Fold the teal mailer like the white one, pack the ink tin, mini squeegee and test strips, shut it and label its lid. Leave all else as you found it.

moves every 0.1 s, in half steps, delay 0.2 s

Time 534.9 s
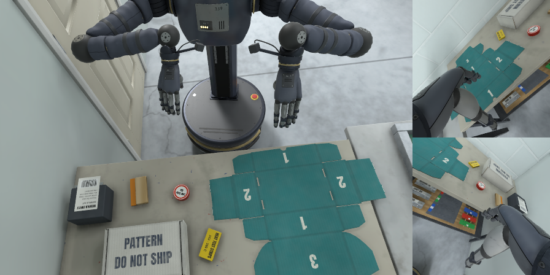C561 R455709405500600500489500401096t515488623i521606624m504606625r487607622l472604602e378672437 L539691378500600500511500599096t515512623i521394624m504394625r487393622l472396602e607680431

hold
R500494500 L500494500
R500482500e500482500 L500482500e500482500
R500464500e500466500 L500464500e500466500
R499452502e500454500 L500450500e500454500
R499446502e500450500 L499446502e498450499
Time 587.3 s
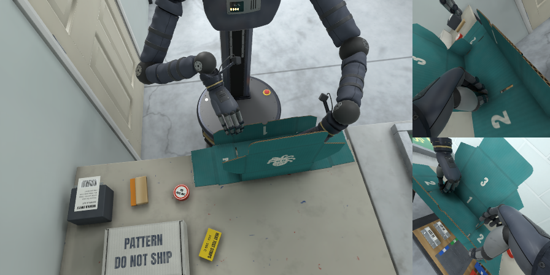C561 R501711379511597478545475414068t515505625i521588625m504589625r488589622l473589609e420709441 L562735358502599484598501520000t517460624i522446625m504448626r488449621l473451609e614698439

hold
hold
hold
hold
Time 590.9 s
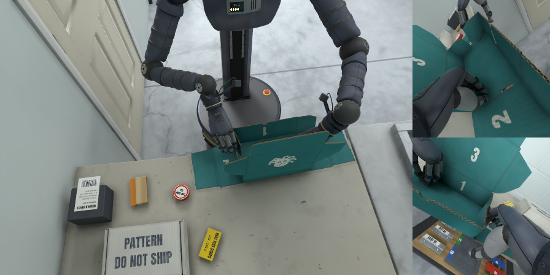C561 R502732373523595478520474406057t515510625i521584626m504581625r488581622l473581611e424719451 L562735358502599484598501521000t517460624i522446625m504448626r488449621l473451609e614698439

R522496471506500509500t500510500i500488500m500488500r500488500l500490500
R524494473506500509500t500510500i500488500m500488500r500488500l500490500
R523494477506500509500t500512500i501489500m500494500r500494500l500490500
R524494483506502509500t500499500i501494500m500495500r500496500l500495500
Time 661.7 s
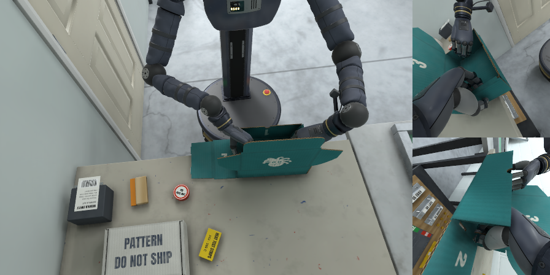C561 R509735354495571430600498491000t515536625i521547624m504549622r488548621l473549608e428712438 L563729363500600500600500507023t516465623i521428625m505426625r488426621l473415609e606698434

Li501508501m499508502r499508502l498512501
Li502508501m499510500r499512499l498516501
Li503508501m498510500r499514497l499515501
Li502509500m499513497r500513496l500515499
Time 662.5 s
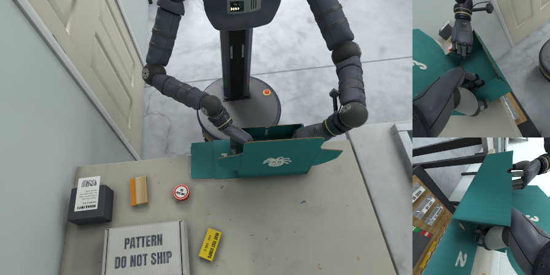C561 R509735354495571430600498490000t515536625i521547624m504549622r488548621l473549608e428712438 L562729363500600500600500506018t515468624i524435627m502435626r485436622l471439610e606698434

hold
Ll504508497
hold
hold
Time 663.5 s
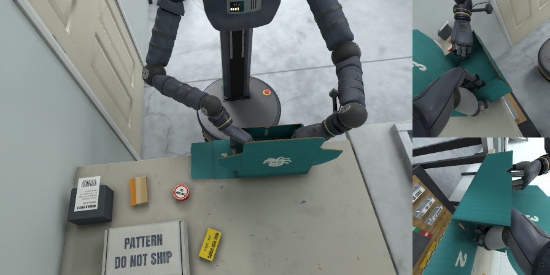C561 R509735354495571430600498490000t515536625i521547624m504549622r488548621l473549609e428712438 L562729363500600500600500505017t515469624i525436627m502437625r486437621l472442609e606698434

hold
hold
hold
hold
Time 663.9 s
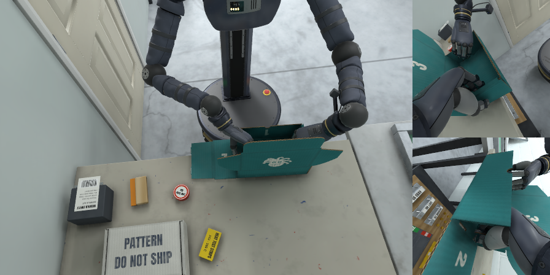C561 R509735354495571430600498491000t515536625i521547624m504549622r488548621l473549608e428712438 L562728363500600500600500506015t515468624i524438627m502438625r486438621l473442609e606698433

hold
hold
hold
hold
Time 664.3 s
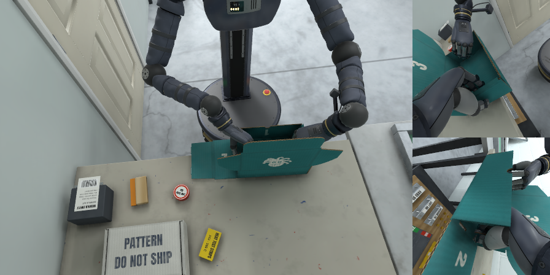C561 R509735354495571430600498491000t515536625i521547624m504549622r488548621l473549608e428712438 L562728363500600500600500506015t515468624i524438627m502438625r486438621l473442609e606697433

hold
hold
hold
hold
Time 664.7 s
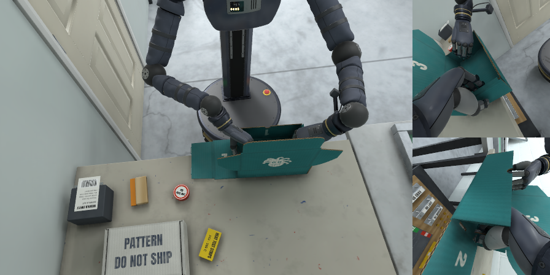C561 R509735354495571430600498491000t515536625i521547624m504549622r488548621l473549608e428712438 L562728363500600500600500506014t516468624i524438627m502438625r486438621l473442609e606697433

hold
hold
hold
hold
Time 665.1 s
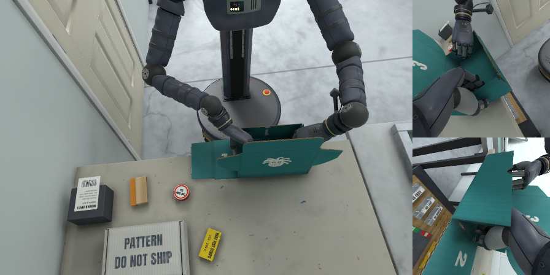C561 R509735354495571430600498491000t515536625i521547624m504549622r488548621l473549608e428712438 L562728363500600500600500506014t516467624i524438627m502438625r486438621l473442609e606697433

hold
hold
L503502492500498510500
L506500492500498517500
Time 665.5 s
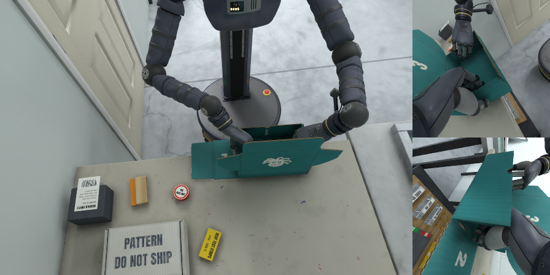C561 R509735354495571430600497491000t515536625i521547624m504549622r488548621l473549608e428712438 L562728363500600500600500506014t516467624i524438627m502438625r486438621l473442609e606697433

L507500493500498522500i499506498m501508496r500504499
L507502493500498522500i499507499m501510496r500507498
L506502495500498522500i499507498m501510495r501508497l503508497
L505500493501496520500i499507498
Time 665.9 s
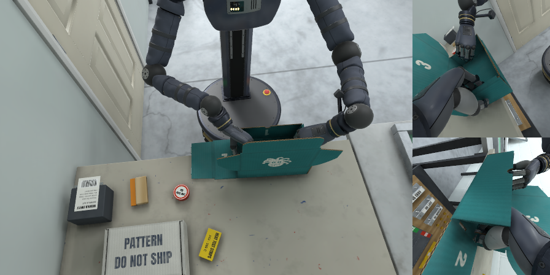C561 R509735354495571430600497491000t515536625i521547624m504549622r488548621l473549608e428712438 L563728363489599500599511505012t515467624i524440626m502440624r485439621l472441609e606699435

L505502493501496513500i499507498
L503502492
hold
hold
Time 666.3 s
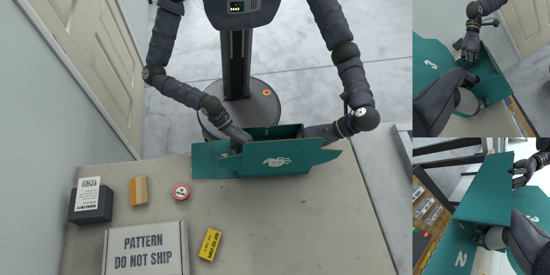C561 R509735354495571430600497491000t515536625i521547624m504549622r488548621l473549608e428712438 L563728363479598500598521506008t515466624i524444626m502443623r486442620l473442609e606700436

hold
L498504482500504493500
L498506472499508484500
L496506463496510481500
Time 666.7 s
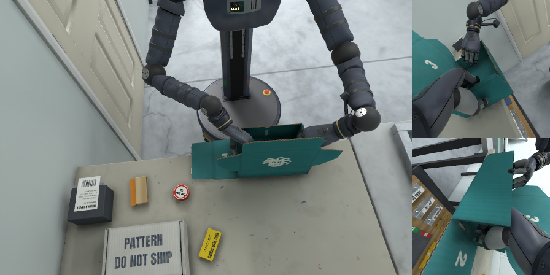C561 R509735354495571430600497491000t515536625i521547624m504549622r488548621l473549608e428712438 L563728363479598500598521505006t515466624i524445626m502444622r486443619l473442609e606699435

L494510467497510479500
L494514474499506480500
R497546498502502504500 L496518485500502483500i499506498m501507496r501504498
L497518491500498490500i499507498m501508496r501505498l502505498
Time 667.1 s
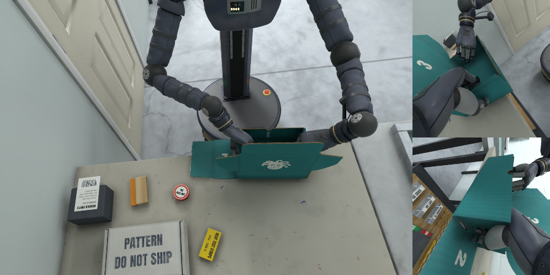C561 R509735353493571430599499489000t515536625i521547624m504548622r488547621l473549608e429712437 L563729358494600500600507497006t517466624i524445625m502445621r486445619l474445608e601693428

L497516491501498496500i498508498m502508496l501505498
Lr500503499
Lt499478491l501504498
R497544498t504533485i498487494m501496499r500498499 Li499506497l501504497
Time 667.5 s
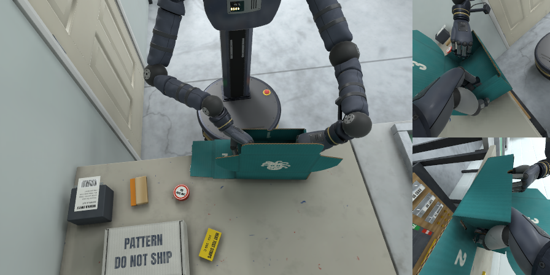C561 R509735353492571430599499488000t515536625i521547624m504548622r488547621l473549608e430713437 L563729358500600500600500496004t518466624i524447626m503447620r487447618l475447607e601692428

R498538496t501512496i499495498m500499499r500499500
R499532497t500499500i500501500m500501500r500501500l500501500
R498526499t499499500i500503500m499503500r500502500l500502500
R498518496t500499499i500505500m500504500r500504500l500504500
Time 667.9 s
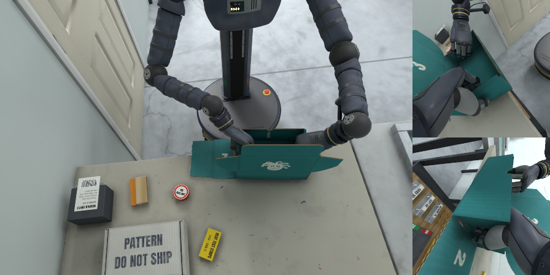C561 R509735353492571430599499488000t515534625i521547624m504548622r488547621l473549608e430713437 L563729358500600500600500496004t518466624i524447625m503447620r486447618l475448606e601692428

R499510497t501498499i500506500m500505500r500505500l500505500
R499500497502498501500t501492499i501519502m500513502r500516501l499514501
R499486502514498500500t501483498i501531501m500517502r500524501l499521501
R498472506527500499500t501478498i500530500m500520502r500519501l500524500
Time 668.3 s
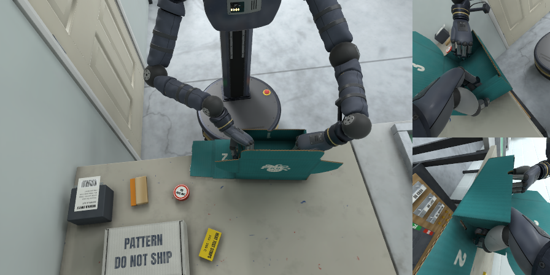C561 R509735353492572431599500488006t515530625i521550623m504553622r488552621l473554608e430712437 L563729357500600500600500496004t518466624i524447625m503447620r486447618l475448606e601692427

R498460511536502498500t500482498i499519500m500516501r500511500l500516500
R497454512539504495500t500493500i499504501r499507500
R494442515537508492500t499504501i500497501
R492432519535512488500t500507501r500504500
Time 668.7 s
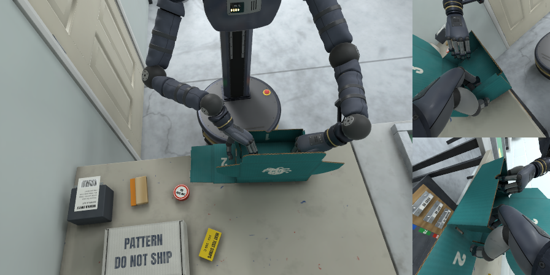C561 R509730355493583444599501488052t516510623i521582624m503574625r488574622l472578609e430708432 L562729356500600500600500496004t518465623i524446625m503447620r486447618l475448605e600692427

R497430522530516484500m501501500
R505440521525522485500
R521460519517528485500
R534482518509532487500
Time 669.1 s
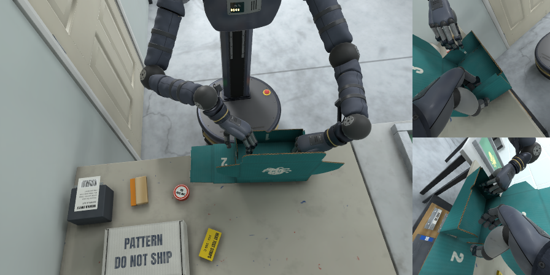C561 R508717360497594467598497480049t515514624i521579625m504578625r488579622l472580609e431702426 L562729356500600500600500496004t518465623i524446625m503447620r486447618l475448605e600692427

R542496517503536488500
R545502516501538491500
R546502514500538490500
R548504516500536490500
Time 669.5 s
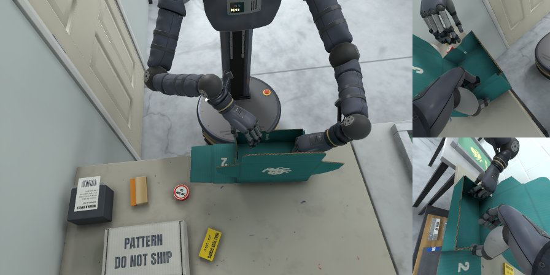C561 R515711365500597476588488455049t515515624i521579625m504579625r488579622l472580609e437705426 L562729356500600500600500496004t518465623i524446625m503447620r486447618l475448605e600692427

R545502516500536490500
R545504516500536490500
R546504517500538490500e550516505
R548502516500538490500e542502495
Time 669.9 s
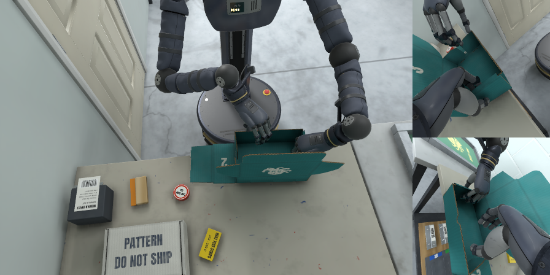C561 R524711369501597475572483433049t515515624i521579625m504579625r488579622l472580609e447710428 L562729356500600500600500496004t518465623i524446625m503447620r486447618l475448605e600692427

R546502514500536490500e544502496
R545502516500536490500e555508504
R545504516501538488500
R546504514501538488500
